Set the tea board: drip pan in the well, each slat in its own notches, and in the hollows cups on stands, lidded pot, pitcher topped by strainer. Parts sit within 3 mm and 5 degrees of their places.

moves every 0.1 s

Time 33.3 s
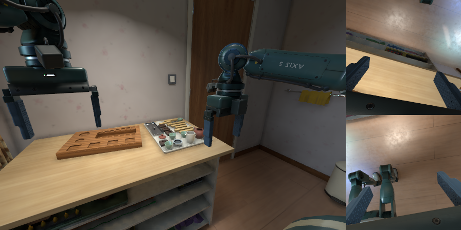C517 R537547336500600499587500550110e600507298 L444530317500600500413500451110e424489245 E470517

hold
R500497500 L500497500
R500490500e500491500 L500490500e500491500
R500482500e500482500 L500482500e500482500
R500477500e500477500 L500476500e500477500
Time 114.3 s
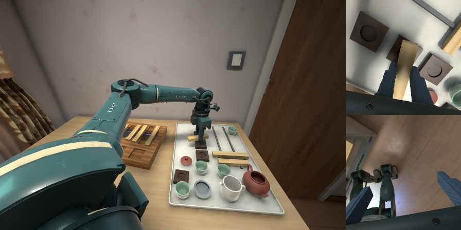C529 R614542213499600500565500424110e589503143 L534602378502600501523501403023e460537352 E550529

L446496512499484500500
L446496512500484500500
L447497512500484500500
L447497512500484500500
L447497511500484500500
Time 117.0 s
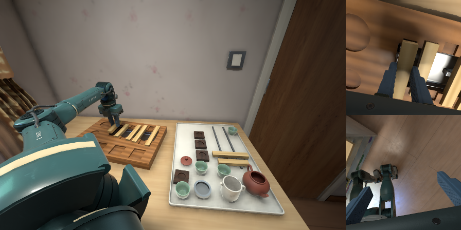C529 R614543213499600500565500424110e589503143 L421601404501600506597501477023e410551326 E550529

hold
hold
hold
L501505500
L502509501
L501510501
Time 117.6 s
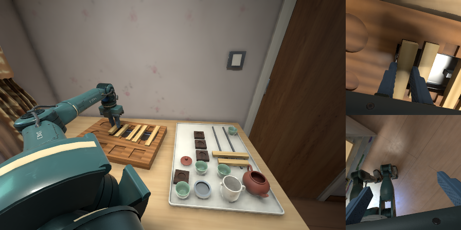C529 R614543213499600500565500424110e589503143 L422602404501600506597501477023e410551327 E550529

L500508500500500499500
L500505498
L500502497
L500501498498500500500
L500502500497500501500
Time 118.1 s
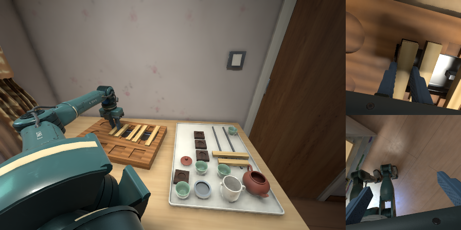C529 R614543213499600500565500424110e589503143 L422606404501600505597500477023e410551326 E550529

L500503501496500501500
L500504501497500501500
hold
hold
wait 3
L500501500
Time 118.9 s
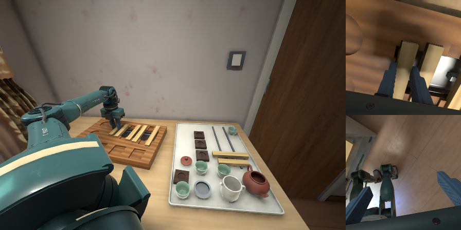C529 R614543213499600500565500424110e589503143 L422607404500600501597500477023e412550329 E550529

hold
L500501500499500500500
hold
hold
L500501500500500500510
L500501500500500500505
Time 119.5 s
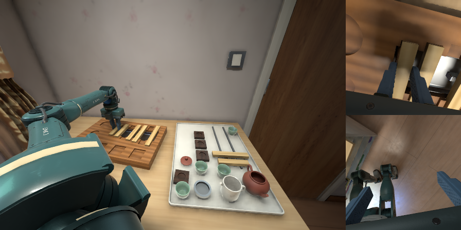C529 R614543213499600500565500424110e589503143 L422607404500600501597500477029e412550329 E550529

L499501500
hold
hold
hold
L501497500
L501490500
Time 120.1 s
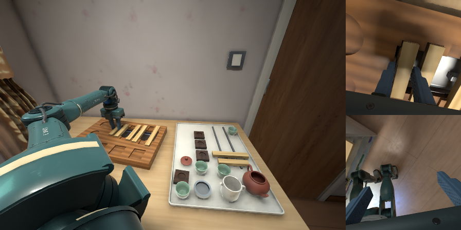C529 R614543213499600500565500424110e589503143 L422606404500600500597500477028e412550329 E550529

L507485498500501499506
L519487493500504500500
L533491488500507500500
L544494483500510500500e497505496
L550496481500512500500e500505500
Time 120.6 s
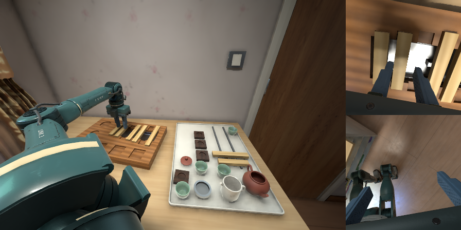C529 R614543213499600500565500424110e589503143 L432601400500600501595500470034e411551327 E550529

L553497480499514500500
L554498480499514500500
L553498480500514499500
L553499480500515499500
L554499480499516499500
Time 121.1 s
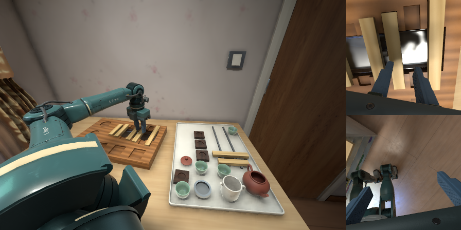C529 R614542213499600500565500424110e589503143 L463599389500600501583501444034e414549331 E550529

L554499480499516500500
L553499480500516500500
L553499480500516499500
L553500480500516499500
L553500480499517500500e531486518
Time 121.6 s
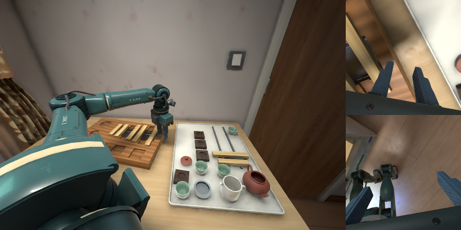C529 R614542213499600500565500424110e589503143 L492599377500600501563500422034e426544340 E550529

L553500480500517500500e536485519
L552500481500516499500e538486517
L553501480500516499500
L553501480500516499500
L554501480500516500500
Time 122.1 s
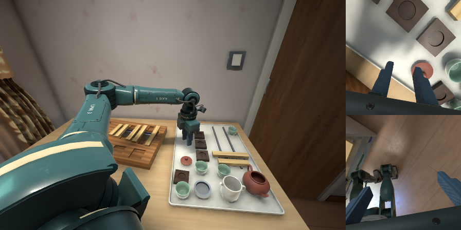C529 R614542213499600500565500424110e589503143 L521600366500600500536500407034e447537349 E550529

L553501481500515500500
L553502480500515500500
L553502481500515499500e550493501
L553503481500514499500
L552503481500513499500
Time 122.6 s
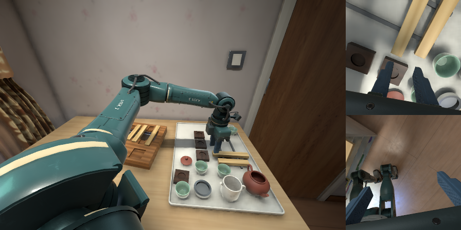C529 R614542213499600500565500424110e589503143 L549601355500600500509500400034e474533351 E550529

L552505480500512500500
L544507484500510500500
L532508488500508499500
L519507493
L508504498501502499500
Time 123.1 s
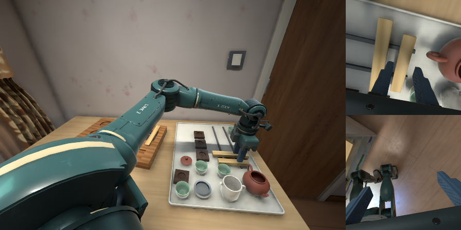C529 R614542213499600500565500424110e589503143 L569604347500600499492499400034e495536347 E550529

L502501500
L499500501500500500500
hold
L500500500
L500505500
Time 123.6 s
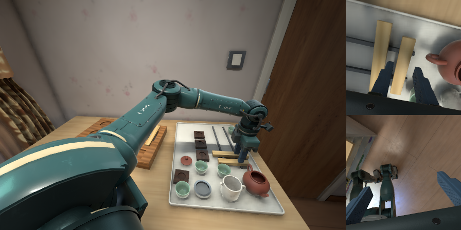C529 R614542213499600500565500424110e589503143 L570604347500600500492500400034e495536347 E550529

L500514501
L499518502
L500516501
L500511500
hold
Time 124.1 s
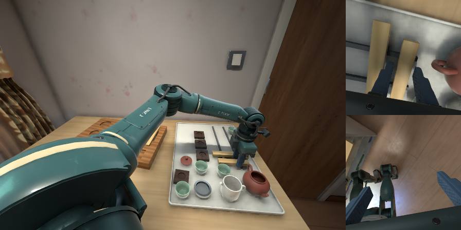C529 R614542213499600500565500424110e589503143 L570612348500600500492500400034e496540347 E550529

hold
L500500500500500500479
hold
hold
hold
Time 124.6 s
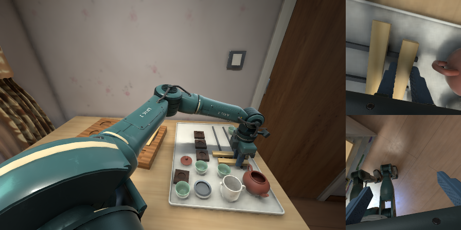C529 R614542213499600500565500424110e589503143 L570612348500600500492500400023e496540347 E550529

L500498499
L500492500
L498485501
L489482504500497500500
L478483509500494500500
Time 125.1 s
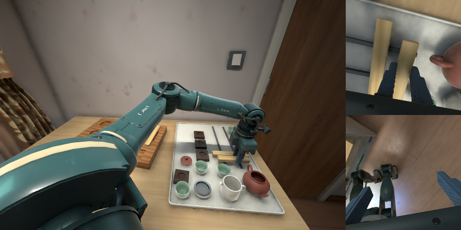C529 R614542213499600500565500424110e589503143 L568607348500600500493500400023e493537348 E550529

L465486514500491500500
L455488518500488501500e456491509
L449491520499486501500e453493507
L448493521499485501500e451496504
L448495521500484501500
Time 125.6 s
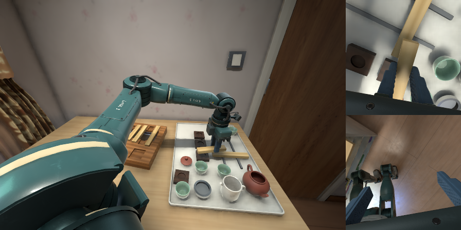C529 R614543213499600500565500424110e589503143 L544601358500600500516500401023e470534352 E550529

L449495520500483501500
L449496520499483501500
L449497521499483501500
L449497521500482501500
L449497521500482501500
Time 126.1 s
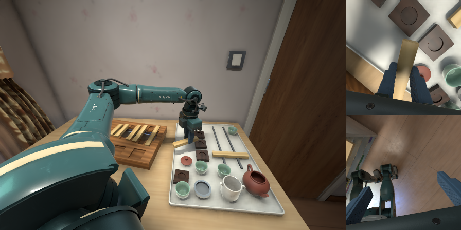C529 R614542213499600500565500424110e589503143 L520599369499600499543499410023e445537349 E550529

L448498520500482501500
L448499521500482501500
L449499521500482501500
L449498521499482501500
L448499521499482501500
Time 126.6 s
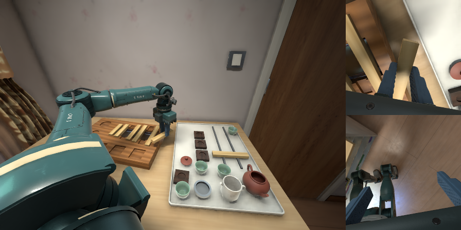C529 R614542213499600500565500424110e589503143 L489598381499600498574500432023e426543341 E550529

L449500521500482501500
L448501521500483501500
L448501521500484501500
L449501521500484501500
L450502521500485501500
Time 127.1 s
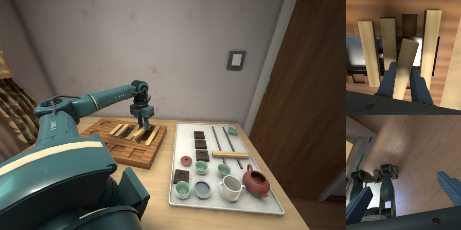C529 R614542213499600500565500424110e589503143 L461598393499600497591500459023e417547334 E550529

L450504520500486501500e495505494
L454506518500487501500e498504497
L466509514500491500500e500503499
L480511509500495500500
L491508504
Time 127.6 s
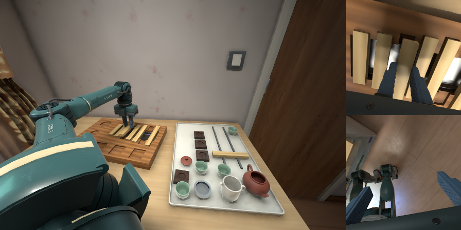C529 R614542213499600500565500424110e589503143 L441602401499600496597500477023e415548332 E550529

hold
L500500500
hold
hold
L501502500
L501504500
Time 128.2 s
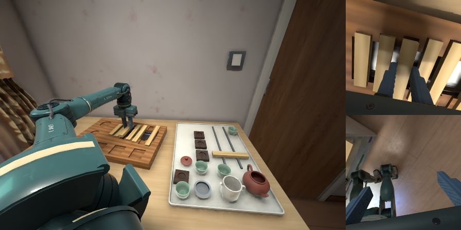C529 R614542213499600500565500424110e589503143 L440603401499600496597500478023e415548332 E550529

L501506500
L501506501
L501504502
L501502502501500500500
L500502501502500500500
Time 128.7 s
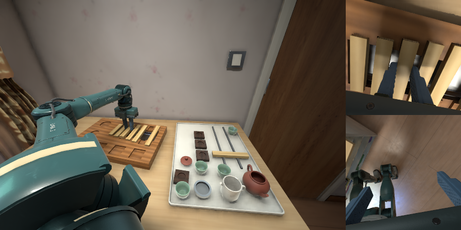C529 R614542213499600500565500424110e589503143 L441605402499600497597500477023e416548333 E550529

L500502500503500500500
L500503500503500499500
L500503499502500499500
hold
hold
hold
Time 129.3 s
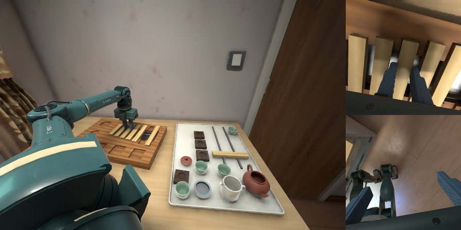C529 R614542213499600500565500424110e589503143 L440607402500600500597500477023e414549331 E550529

L500500500500500500510
L500500500501500500505
hold
hold
L500496500
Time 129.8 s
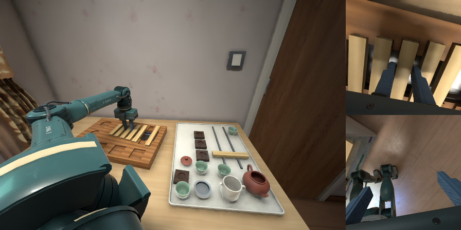C529 R614542213499600500565500424110e589503143 L440607402500600501597501477028e414550331 E550529

L500489500
L506486498499502500506
L518488494499505500500
L533492490500508500500
L544494486500511500500
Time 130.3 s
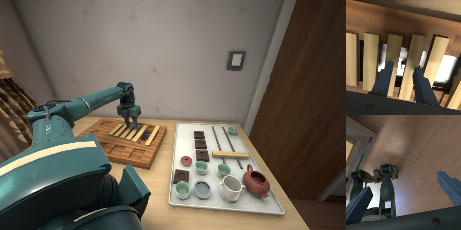C529 R614542213499600500565500424110e589503143 L448601399500600501596500471034e414549331 E550529

L550496484500513500500
L551498483500514500500
L553499483500515500500
L553499484499516500500
L553499484499517500500
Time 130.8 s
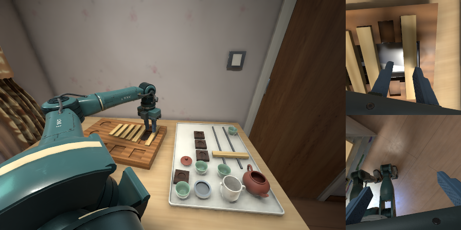C529 R614542213499600500565500424110e589503143 L476600390499600501585501447034e421545337 E550529

L552499484500517499500
L553500483500517499500e527488515
L553500484500518500500e531486516
L553500484500518500500e533488515
L552501484500517500500e537488514
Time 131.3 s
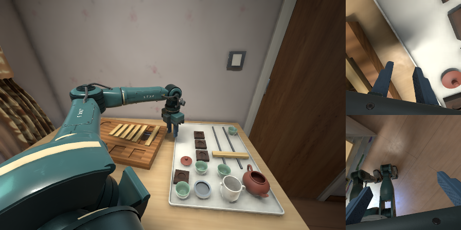C529 R614543213499600500565500424110e589503143 L504600381499600501563501422034e437539346 E550529

L552501484500518499500
L552500484500518499500
L552501483499517500500
L553501484500517500500
L552502484500517499500
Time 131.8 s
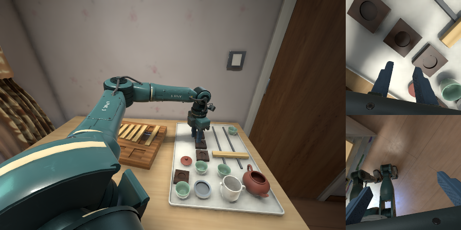C529 R614542213499600500565500424110e589503143 L532601372499600500534501406034e460535351 E550529

L552502484500517499500
L552502484500516500500
L552503484500515500500
L551504484500514500500e549500490
L550505485501513499500
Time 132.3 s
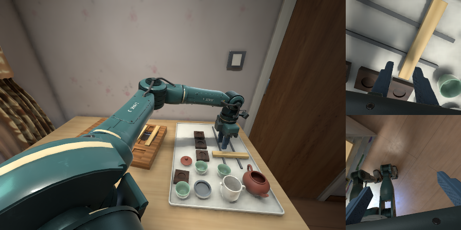C529 R614542213500600500565500424110e589503143 L558602364499600500508500400034e487535349 E550529

L543505487501511499500
L532507490500508499500
L520506494500505500500
L509502498
hold
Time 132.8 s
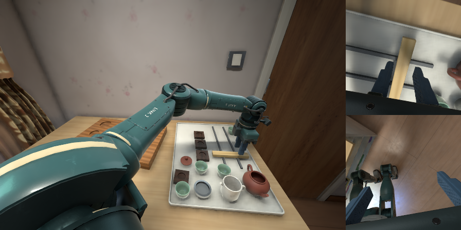C529 R614542213499600500565500424110e589503143 L575605358499600500492500400034e502538344 E550529

hold
hold
hold
hold
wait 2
L500509501500501499500
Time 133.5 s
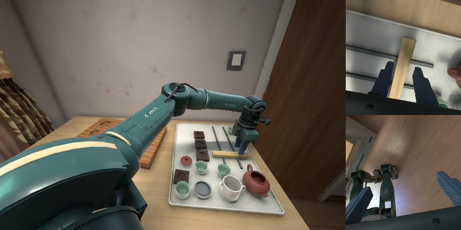C529 R614542213499600500565500424110e589503143 L575605358500600500492500400034e502538344 E550529

L501517501
L500518500
L501513500
L500507500
hold
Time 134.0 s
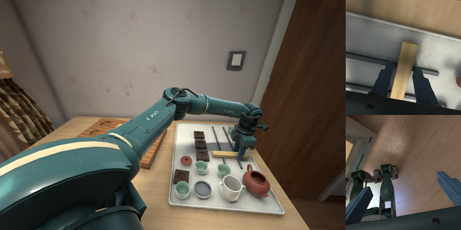C529 R614542213499600500565500424110e589503143 L575612358501600500491500400034e502541344 E550529

hold
L500500500500500500479
hold
hold
hold
L500499500
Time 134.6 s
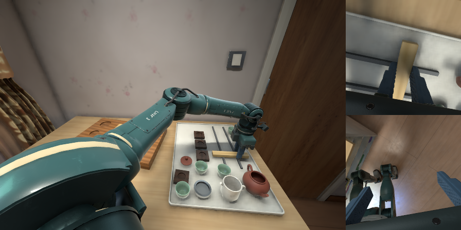C529 R614542213499600500565500424110e589503143 L575612358501600500491500400023e502541344 E550529

L500492500
L498485501500499500500
L488484504500496500500
L476488509500493500500
L464491514500489501500
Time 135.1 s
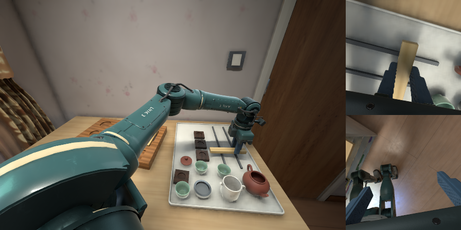C529 R614542213499600500565500424110e589503143 L572607360501600500495501400023e496538346 E550529

L455491517499485501500
L452492517499483501500
L451493517499482501500
L452494518500481501500e458495505
L455495517500482501500e461495502
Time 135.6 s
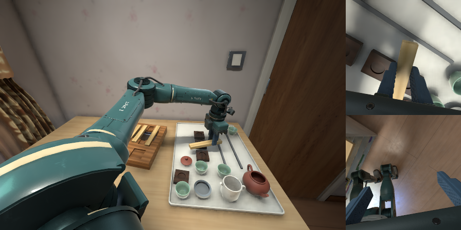C529 R614542213499600500565500424110e589503143 L546602370500600500528500404023e473535351 E550529

L455495517500482501500
L456496516499482500500
L457497516499482500500
L457497516500481501500
L457497516500481501500
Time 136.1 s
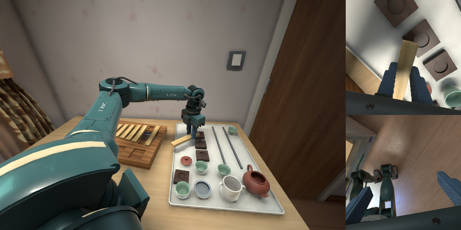C529 R614543213499600500565500424110e589503143 L522600379499600499559500419023e453536350 E550529

L457497516499482501500
L457497516499482501500
L456497516500482501500
L455498517500482501500
L454499517500482500500
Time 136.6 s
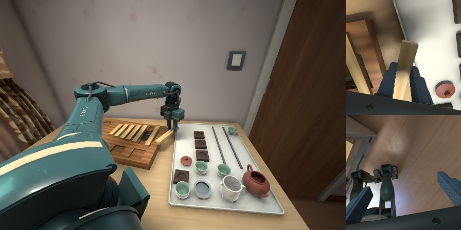C529 R614543213499600500565500424110e589503143 L501599387499600499581500441023e437539346 E550529

L452499518500481500500
L452500518499482501500
L453502518499484501500
L456506517500486501500
L468510512500490500500
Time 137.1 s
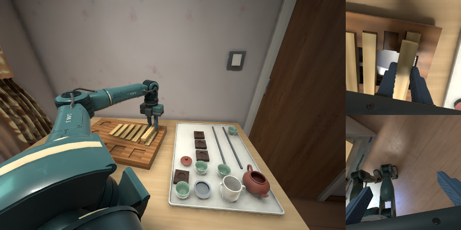C529 R614543213499600500565500424110e589503143 L475599397499600497595500470023e426543340 E550529

L482512507500494500500
L493508503
hold
L500500500
hold
hold
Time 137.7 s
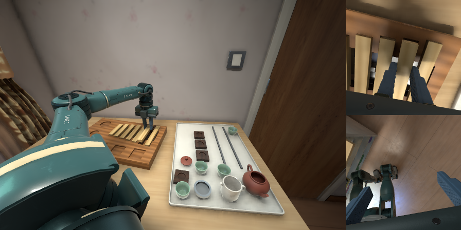C529 R614543213499600500565500424110e589503143 L468603400499600497597500477023e425544340 E550529

L501502500499501501500
L502504499498501501500
L501506499498501501500
L500507500
L500505501
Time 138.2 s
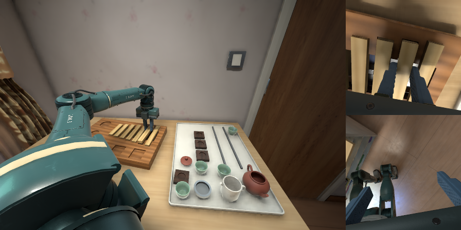C529 R614543213499600500565500424110e589503143 L469605400498600495597501476023e426544341 E550529

L501502502
L501501502501500499500
L500502501502500499500
L500503500503500499500
L500503499
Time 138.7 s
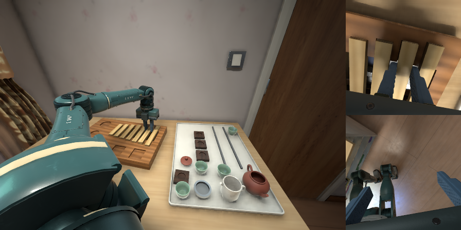C529 R614543213499600500565500424110e589503143 L469606400499600498597500476023e426544340 E550529

hold
L500502500500500500500
hold
hold
L500494500
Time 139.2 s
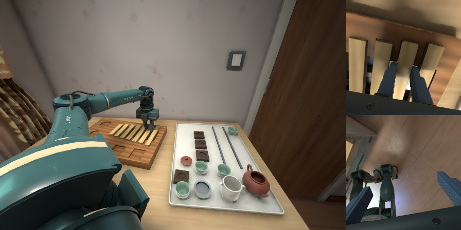C529 R614543213499600500565500424110e589503143 L469607400499600499597500476023e425544340 E550529

L500488500
L500489500501500500500
hold
L500501500501499499500
L500503500
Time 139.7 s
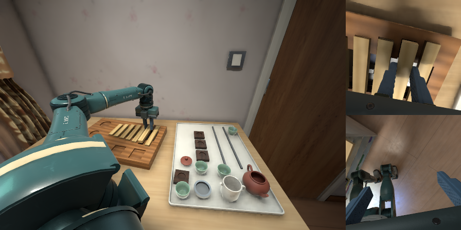C529 R614543213499600500565500424110e589503143 L469603400500600500597500477023e424544339 E550529

L500506499500500500500
L500507500
L500505502
L501502503
L501501502501500500500
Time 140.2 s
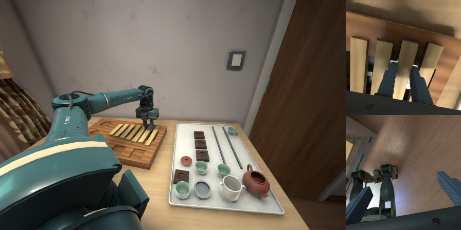C529 R614543213499600500565500424110e589503143 L469606400500600499597500477023e425545340 E550529

L501502502503500499500
L500503501503500499500
L500503501503500499500
L500503501
hold
hold
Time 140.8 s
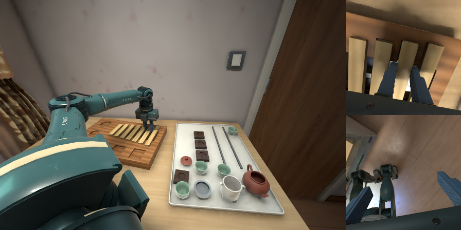C529 R614543213499600500565500424110e589503143 L469607400501600503597500477023e423545339 E550529

L500501501501500500510
L500501501501500500505
L500501500500500500500
hold
L500496500
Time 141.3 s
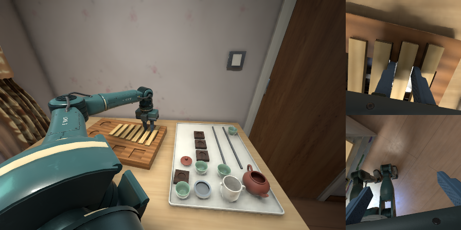C529 R614543213499600500565500424110e589503143 L469607400501600503597500477028e423545338 E550529

L500488500
L506485496500500500540
L516487490500499500540
L528491484500498500540
L537495478499498500532
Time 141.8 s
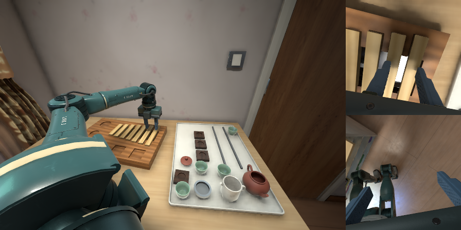C529 R614542213499600500565500424110e589503143 L475601396501600503598500478047e424544339 E550529

L543497474499498500500
L545498473499497500500
L546500473499497500500
L547501473499497500500
L546501473500497500500e526492512
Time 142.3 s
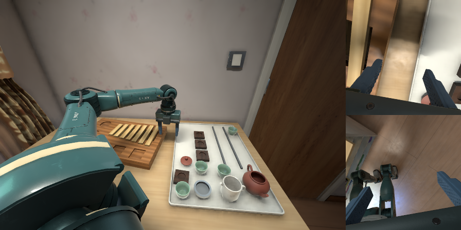C529 R614542213499600500565500424110e589503143 L497600383500600502598500483070e433542344 E550529

L545501473500496500500e526491511
L545502474499496500500e530491511
L546503473499497500500
L545504474499498500500
L543505474499498499500
